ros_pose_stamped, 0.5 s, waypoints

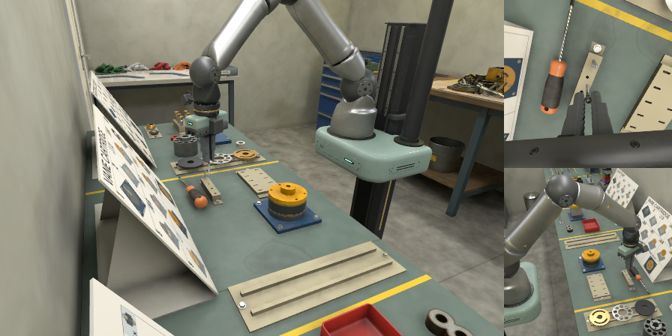R 568 23 107, 0 0 -100, -91 -41 0, 8. Base. Camera 816 794 447, -40 -81 -42, -90 44 2
pose: {position: {x: 0.5683, y: 0.0225, z: 0.1072}, orientation: {x: -0.841, y: 0.541, z: 0.001, w: 0.000}}
gripper: {position: 0.0076}
base: {forward: 0.0000, left: 0.0000, turn_left: 0.000}

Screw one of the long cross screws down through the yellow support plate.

pose: {position: {x: 0.5170, y: 0.0866, z: 0.1434}, orientation: {x: -0.958, y: 0.287, z: -0.001, w: 0.000}}
gripper: {position: 0.0000}
